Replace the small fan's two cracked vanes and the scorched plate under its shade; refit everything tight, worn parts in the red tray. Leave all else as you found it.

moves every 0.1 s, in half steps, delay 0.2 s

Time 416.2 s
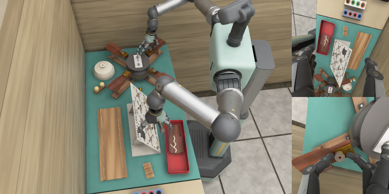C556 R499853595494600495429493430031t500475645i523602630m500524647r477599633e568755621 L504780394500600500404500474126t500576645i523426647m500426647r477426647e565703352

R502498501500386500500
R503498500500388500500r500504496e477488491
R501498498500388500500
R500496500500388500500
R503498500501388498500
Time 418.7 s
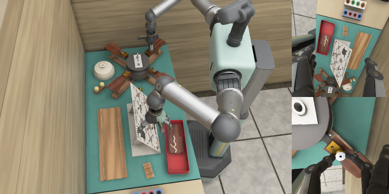C556 R499853595499600507486493599020t500480645i523600631m500518646r477597634e558744616 L504780394500600500404500474126t500576645i523426647m500426647r477426647e565703352

R501498498500610503500i500494505r500495504
R503498500502614501500t500515494i500493505r500495504e487506491
R503498500502616501500r500494504
R503498500502614501500r500498502
R503498500499614502500i500496502
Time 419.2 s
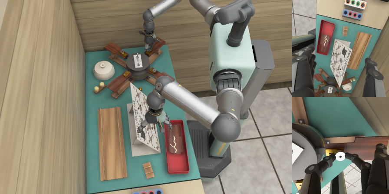C556 R499853595505600505573493568020t500480644i523591639m500518646r477589640e556747615 L504780394500600500404500474126t500576645i523426647m500426647r477426647e565703352

R503498500499614502500
R504498498502616501500i500496502r500500499
R504498498502616501500i500495503r500498501e505506504
R502498497500614500500i500494503r500496502
R502498497500614500500r500494503
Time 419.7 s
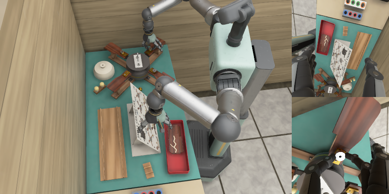C556 R499853596506600498594493468020t500480645i523585642m500518646r477587641e558750617 L504780394500600500404500474126t500576645i523426647m500426647r477426647e565703352

R504498495500616503500
R504498495500614503500i500497501r500496502
R502498497499614502500i500497501m500477490r500496502
R502498497500614500500
R502498494502614501500e514506505
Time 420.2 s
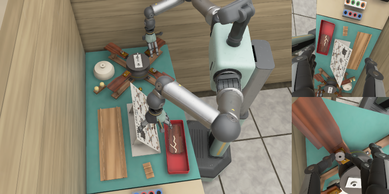C556 R499853596501600493517493402020t500479645i523578645m500517646r477581644e564753619 L504780394500600500404500474126t500576645i523426647m500426647r477426647e565703352

R502500494502616501500
R501498496500616503500
R501498496500614503500e508504503
R501498496499614502500
R501498496499614502500
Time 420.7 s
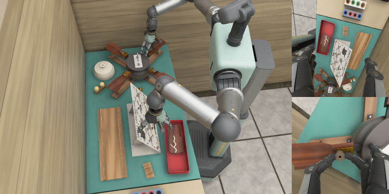C556 R499853596494600496422493438020t500479645i523577645m500517646r477579645e568755621 L504780394500600500404500474126t500576645i523426647m500426647r477426647e565703352

R501498496502614501500
R502498494502614501500
R501498496500614503500e483504493
R501498496500606503500t500512496m500484494r500499500
R501498496502580501500t500503499m500495499r500499500
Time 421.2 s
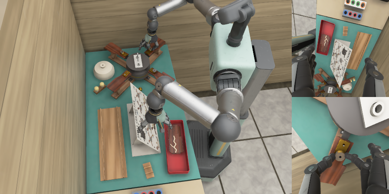C556 R499853596494600503408493539020t500480645i523577645m500517646r477579645e567757620 L504780394500600500404500474126t500576645i523426647m500426647r477426647e565703352

R501498496500552500500t500499500m500499500r500501500
R501498496500524500500m500500499r500501500
Rt500498500
Rm500500499
Rt500496500m500502500
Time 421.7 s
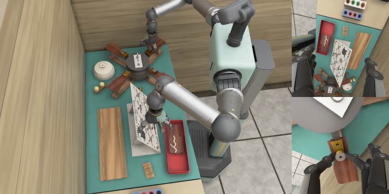C556 R499853596496600505433493574024t500478645i523577645m500520647r477579645e565758619 L504780394500600500404500474126t500576645i523426647m500426647r477426647e565703352

R503498500500488500500t500497500m500502500
R503498500500448500500t500498500
R502498501500406500500i500503499m500501500r500503498
R502498501500386500500i500513493m500501500r500513493e511490505
R503500500498384499500i500517491m500501500r500514492
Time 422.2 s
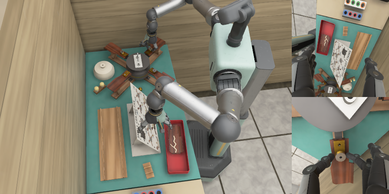C556 R499853595494600504411493544029t500475645i523578645m500522646r477579645e567757620 L504780394500600500404500474126t500576645i523426647m500426647r477426647e565703352

R503498500498384499500i500516490m500501500r500513491
R503500500500384500500i500512491m500501500r500509493
R502498501500384500500i500505496r500510492e496490499
R502498501500384497500i500503497
R500496500498382499500i500504497
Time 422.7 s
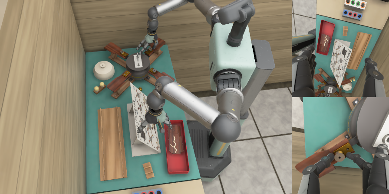C556 R499853595494600496419493442031t500475645i523596635m500523646r477598633e568755621 L504780394500600500404500474126t500576645i523426647m500426647r477426647e565703352

R501498498500382500500i500505496r500502498
R503498500500384500500e474490491
R501498498501382498500
R500498500500384500500i500501499
R503498500500386500500
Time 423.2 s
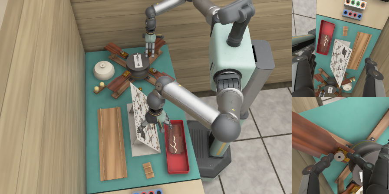C556 R499853595500600493504493400031t500475645i523601630m500524646r477602629e565754620 L504780394500600500404500474126t500576645i523426647m500426647r477426647e565703352

R501498498500384500500
R503498500501382498500i500502498e468486487
R503498500500386497500
R500496500498384499500
R503498500500384500500
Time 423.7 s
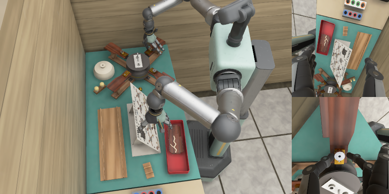C556 R499853595506600497590493457031t500475645i523601631m500524646r477602629e559751617 L504780394500600500404500474126t500576645i523426647m500426647r477426647e565703352

R503498500500384500500
R503498500501386498500e486486495
R503498500500386500500
R503498500498386499500
R503498500500384497500e497486498
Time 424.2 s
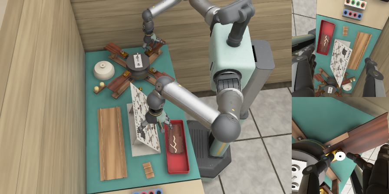C556 R499853595506600504580493559031t500475645i523601631m500524647r477602629e556748615 L504780394500600500404500474126t500576645i523426647m500426647r477426647e565703352

R503498500500384500500
R503500500500392500500t500501500i500502498m500498500
R503500500500418500500t500504500m500495500
R501498498500450500500
R503498500500476500500t500504500m500495500
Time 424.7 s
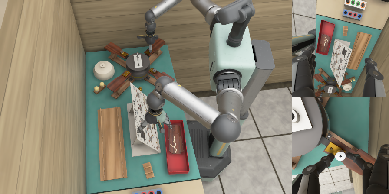C556 R499853595499600507485493599028t500476645i523600631m500522647r477602629e558745617 L504780394500600500404500474126t500576645i523426647m500426647r477426647e565703352

Rt500504500m500501500
Rt500501500m500498499
Rt500506498i500501499m500488496r500497503
R502498501500512500500t500512496i500498502m500479492r500495504
R500498500500554500500t500515494i500494504m500475490r500494505e486500492
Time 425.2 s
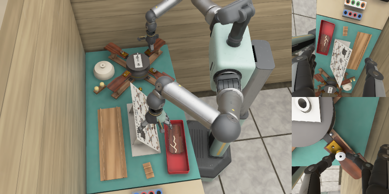C556 R499853595498600507475493596023t500479645i523600632m500520646r477602630e559744617 L504780394500600500404500474126t500576645i523426647m500426647r477426647e565703352

R501498498500594500500i500493505m500477490r500494505
R501498498500612503500t500516494i500494505m500477490r500494505
R501498498500614503500i500493504r500493505
R501498498502618501500i500493504r500493504e486508495
R501498498500616500500i500493504r500493504
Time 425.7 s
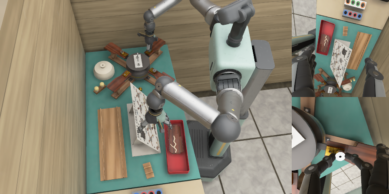C556 R499853596503600506542493590020t500480644i523592637m500518646r477594636e557746616 L504780394500600500404500474126t500576645i523426647m500426647r477426647e565703352

R501498498502614501500i500493504r500493504
R503498500502614501500i500493504r500493504
R504498498500616503500r500493504
R504498498500616503500i500496502r500494503e508510506
R502498497499618502500
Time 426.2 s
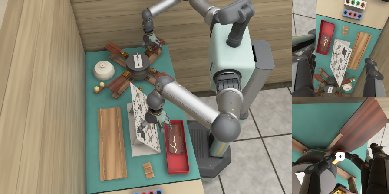C556 R499853596507600500600493505020t500480644i523581644m500518646r477583643e556749616 L504780394500600500404500474126t500576645i523426647m500426647r477426647e565703352

R502498497500616500500
R502498497500616500500
R504498495502616501500
R504498495500614503500e520506510
R502500497500616503500
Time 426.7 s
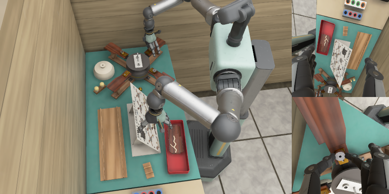C556 R499853596504600494550493414020t500480644i523579645m500518646r477579645e561752618 L504780394500600500404500474126t500576645i523426647m500426647r477426647e565703352

R501498496500618503500
R502498494499618502500
R501500496500614500500
R501500496500616500500e506500502
R502498494502616501500
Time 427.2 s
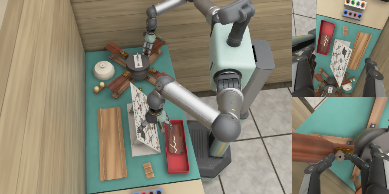C556 R499853596496600494439493421020t500479645i523579645m500517646r477579645e567755621 L504780394500600500404500474126t500576645i523426647m500426647r477426647e565703352

R502498494500616503500
R501500496500614503500
R501498496500614503500
R501498496502616501500
R501498496500608500500t500512496m500485495e481504492
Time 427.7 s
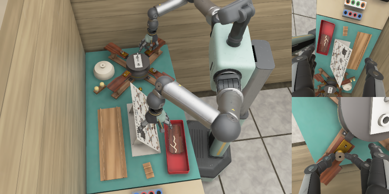C556 R499853596493600502402493517020t500479645i523579645m500517646r477579645e568757621 L504780394500600500404500474126t500576645i523426647m500426647r477426647e565703352

R501498496499582502500t500503499m500495499
R501498496502550501500t500499500m500499500
R501498496502524501500m500500499
Rt500499500m500500499
Rt500498500m500500499
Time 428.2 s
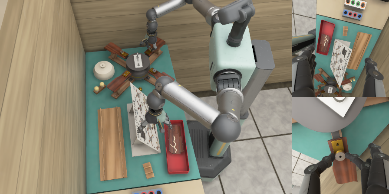C556 R499853596495600505432493573024t500478645i523579645m500520647r477579645e565758619 L504780394500600500404500474126t500576645i523426647m500426647r477426647e565703352

Rt500496500m500502500
hold
R503498500500484500500t500499500
R503498500500442500500
R503500500498404499500
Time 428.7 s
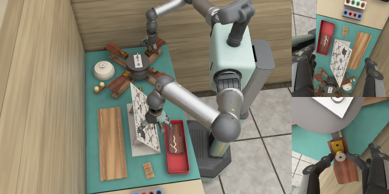C556 R499853595495600505429493570029t500475645i523579645m500522646r477579645e565758619 L504780394500600500404500474126t500576645i523426647m500426647r477426647e565703352

R503500500498388499500i500503499m500501500r500503499e505490504
R502498501500384500500t500499500i500513493r500513493
R502496501500384500500i500517489m500502500r500514492
R503498500501382498500i500515490r500516489
R503498500501382498500i500511492r500512491
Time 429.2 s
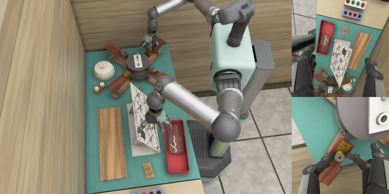C556 R499853595493600499401493490030t500475645i523586641m500522646r477586641e568756621 L504780394500600500404500474126t500576645i523426647m500426647r477426647e565703352

R503498500498384499500i500507494e488490496
R503500500498384499500i500504496r500505496
R500498500500382500500i500502498
R501498498500384500500i500502498r500502498
R500498500501384498500
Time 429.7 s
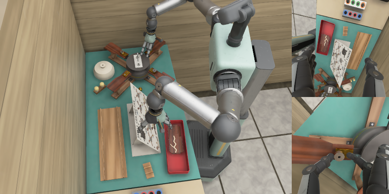C556 R499853595497600493463493407032t500474645i523598633m500524646r477601631e567754620 L504780394500600500404500474126t500576645i523426647m500426647r477426647e565703352

R503498500501382498500e469490488
R503498500498384499500i500505496
R502496501498384499500
R503498500500386500500i500506494e474484489
R501498498500384500500i500503497
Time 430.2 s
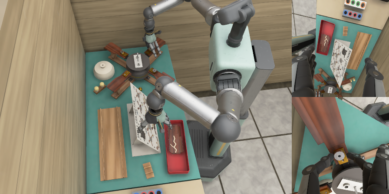C556 R499853595505600494572492431032t500474645i523599632m500524646r477602629e560752618 L504780394500600500404500474126t500576645i523426647m500426647r477426647e565703352

R501498498501382498500i500503497
R503498500501384498500i500504496
R503498500500386500500i500504496
R503498500498384499500
R503498500498384499500e494484498
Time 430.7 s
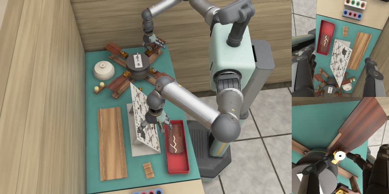C556 R499853595507600502595493531032t500474645i523600631m500524646r477602629e556749616 L504780394500600500404500474126t500576645i523426647m500426647r477426647e565703352

R500498500500384500500
R504500501501382498500t500501500
R504500501501386498500
R503498500498394499500t500501500i500503498m500498500
R503498500498422499500t500499500m500495500
